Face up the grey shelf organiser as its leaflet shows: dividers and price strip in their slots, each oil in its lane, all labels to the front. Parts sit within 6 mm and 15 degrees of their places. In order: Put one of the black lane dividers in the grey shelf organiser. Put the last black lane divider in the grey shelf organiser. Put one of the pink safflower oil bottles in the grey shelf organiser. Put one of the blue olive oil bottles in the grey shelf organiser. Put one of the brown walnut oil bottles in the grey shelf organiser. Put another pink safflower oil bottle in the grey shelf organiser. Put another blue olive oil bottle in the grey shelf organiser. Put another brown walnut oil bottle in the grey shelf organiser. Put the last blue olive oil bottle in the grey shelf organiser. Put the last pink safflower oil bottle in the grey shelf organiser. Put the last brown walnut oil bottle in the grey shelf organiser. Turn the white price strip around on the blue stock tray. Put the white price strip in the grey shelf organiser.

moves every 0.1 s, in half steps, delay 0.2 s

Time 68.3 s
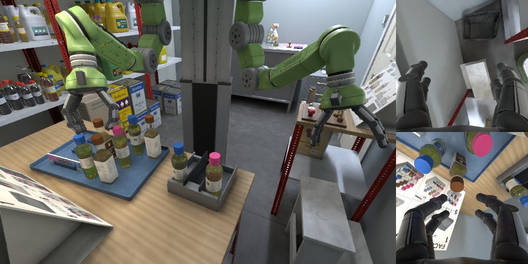C531 R428565366510591459597500523054t518465646i518535647m482535646r482465647e444540458 L599574362519591462432540562126t518574647i518426647m482426647r482574647e557556445

hold
hold
hold
R502514502t500505500i500495500m500495500r500505500
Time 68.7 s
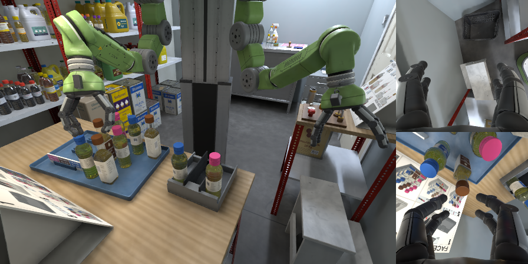C531 R427566366509591459597501523054t518465646i518535647m482535646r482465647e444541459 L599574362519591462432540562126t518574647i518426647m482426647r482574647e557556445

R502528502t500510500i500489500m500490500r500511500
R502534502t500512500i500488500m500488500r500512500
R500528502t500512500i500488500m500488500r500513500
R500518502t500512500i500488500m500488500r500513500
